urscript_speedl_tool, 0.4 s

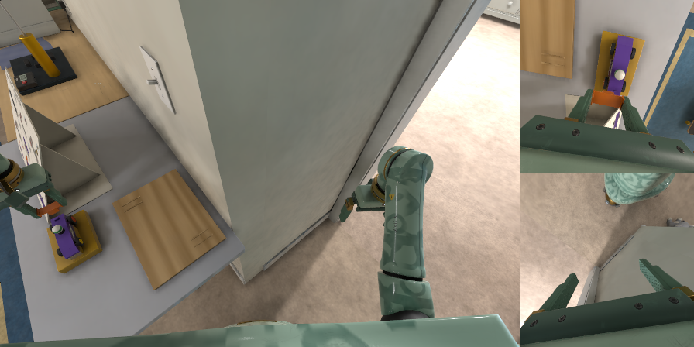R 280 570 276, 0 100 0, -100 0 -5, 110. L -536 531 282, 0 100 0, -81 0 -59, 50. Base. Camera 660, 0 81 59, 100 0 0

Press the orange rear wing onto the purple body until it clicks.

speedl(in_tool([0.000, 0.000, 0.000, 0.00, 0.00, 0.00]), a=5) # right
rq_move(0) # right
speedl(in_tool([-0.008, 0.035, 0.056, 0.00, 0.00, -0.09]), a=5) # left
rq_move(164) # left
set_base([0.000, 0.000, 0.000])
